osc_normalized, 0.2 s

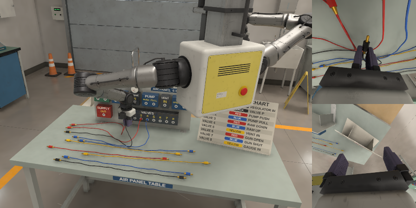R 326 -402 525, 0 0 -100, 0 -100 0, 94. L 440 263 102, 3 -7 -100, -85 -52 1, 13. Base. Camera -764 652 828, 82 -39 -43, -42 -91 3

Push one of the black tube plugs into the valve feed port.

[0.000, 0.000, 0.000, 0.000, 0.000, 0.000, -1.00, 0.199, 0.112, -0.028, 0.009, -0.003, 0.226, 0.99, 0.000, 0.000, 0.000]
